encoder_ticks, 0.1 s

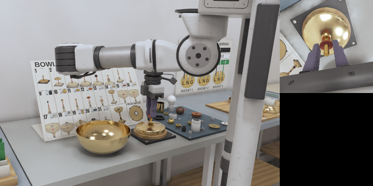R joints -7 84 96 130 98 89 16, 428 -310 86, 0 0 -100, -64 77 0, 27. Torso joints 651. Base. Camera 179 738 425, 27 -93 -23, -96 -28 4
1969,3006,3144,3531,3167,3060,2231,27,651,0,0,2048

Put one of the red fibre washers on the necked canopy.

1965,2989,3176,3527,3203,3042,2235,38,650,0,0,2048
